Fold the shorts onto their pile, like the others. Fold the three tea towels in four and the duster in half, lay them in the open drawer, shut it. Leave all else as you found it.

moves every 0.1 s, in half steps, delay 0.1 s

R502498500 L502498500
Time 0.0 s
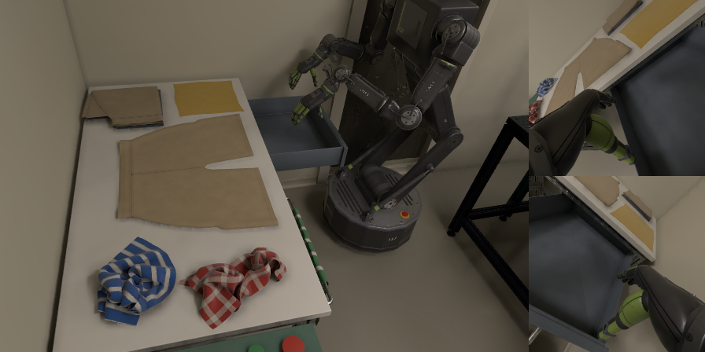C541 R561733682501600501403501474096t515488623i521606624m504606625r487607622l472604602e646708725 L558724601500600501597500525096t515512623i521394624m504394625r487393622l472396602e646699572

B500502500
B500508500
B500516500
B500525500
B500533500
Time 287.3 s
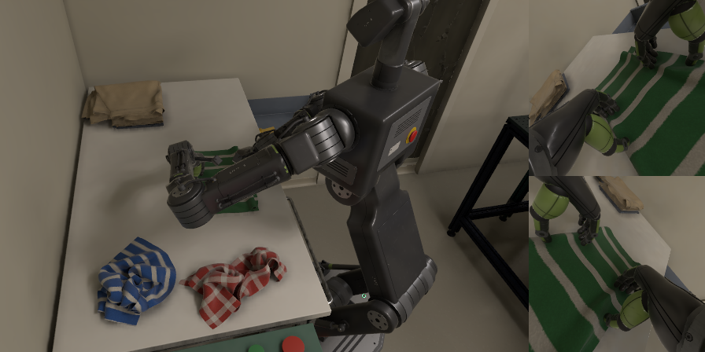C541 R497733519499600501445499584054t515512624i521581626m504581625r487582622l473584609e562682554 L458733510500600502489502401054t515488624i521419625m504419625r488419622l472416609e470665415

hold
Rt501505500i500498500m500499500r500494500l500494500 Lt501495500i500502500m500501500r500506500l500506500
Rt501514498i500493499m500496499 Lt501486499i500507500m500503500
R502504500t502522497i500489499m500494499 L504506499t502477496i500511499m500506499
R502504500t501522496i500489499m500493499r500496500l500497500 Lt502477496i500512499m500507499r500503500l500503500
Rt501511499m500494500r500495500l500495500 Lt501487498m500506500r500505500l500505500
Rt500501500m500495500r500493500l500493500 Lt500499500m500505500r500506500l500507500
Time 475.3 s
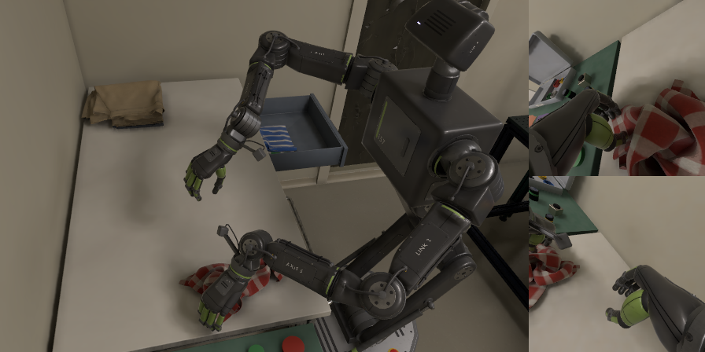C541 R472692452490599497417490445036t515522624i521572626m504572625r487573622l472575609e515627540 L485732387499600499573501568032t515477624i521430625m504430625r487429622l472427609e573679369

L502504500
L502504500
hold
L504504501
hold
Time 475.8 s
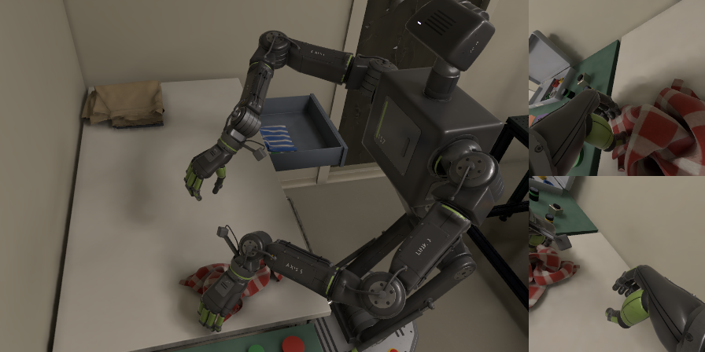C541 R472692453490599497417490445036t515522624i521572626m504572625r487573622l472575609e515627540 L485733387499600499573501568032t515477624i521430625m504430625r487429622l472427609e573679369

hold
Lt501495499i500501500r500505500l500505500
Lt501487497i500505499m500503499
L502506498t502479495i500510498m500505499
Lt502480494i500510497m500506498r500502500l500502500
Lt501487496i500508498m500505499r500502500l500502500
Lt500498500i500503500m500503500r500504500l500504500
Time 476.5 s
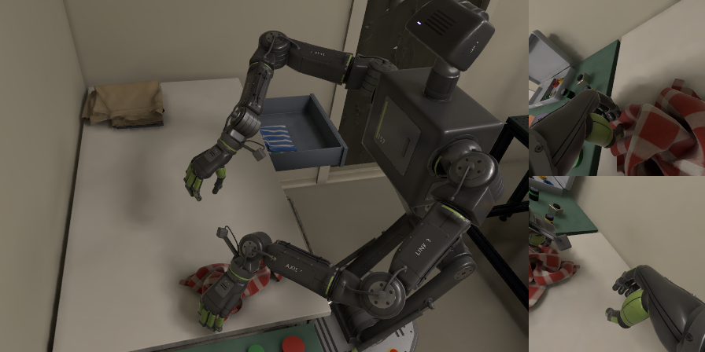C541 R472692452490599497417490445036t515522624i521572626m504572625r487573622l472575609e515627540 L485734387499600499573501568008t516459620i521438623m504434624r487434622l472432609e573680369

L504502503t499506503i500499502m500500502
L504504501t499507503r500503500l500504500
Lt499507503i500498501m500500501r500503500l500503500
L504506501t499514503i500491502m500495501r500494500l500494500
Li500490502m500494501
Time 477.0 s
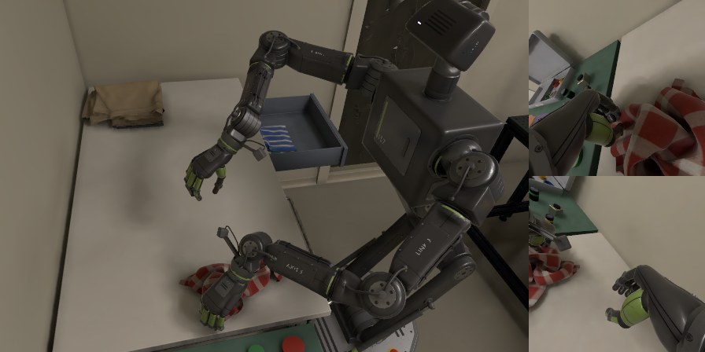C541 R472692453490599497417490445036t515522624i521572626m504572625r487573622l472575609e515627540 L485733387499600499573502568008t516462622i521440624m504437624r487438622l472437609e573680369

L502498500500500500500t500513502i500489502m500493502
Lt500510501i500491501
Lt500508501i500494501m500499501
hold
Li500499501m500501500
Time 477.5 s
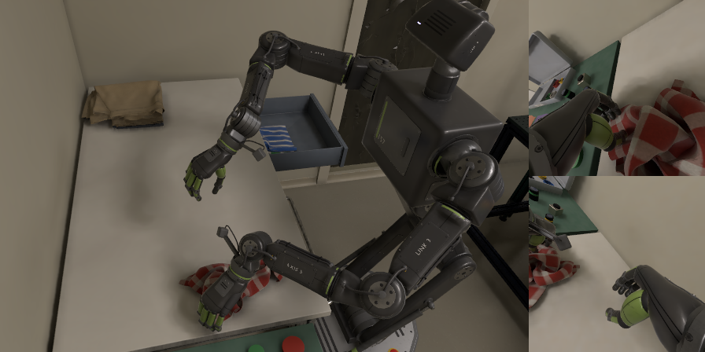C541 R472692452490599497417490445036t515522624i521572626m504572625r487573622l472575609e515627540 L484733387498600499573502568031t515475624i521428626m504431626r487432622l472430609e573680369

Li501500500
Li501501500
Lt500502501i501502500
Lt501501501i500502500
hold
Lt501500500i500502499
Li500502499
Lt501500500
Lt500498500i500502500m500502499r500501500l500501500
Lt501493499i499502500r500506500l500505500
L502504498t501485497i499506499m500504499
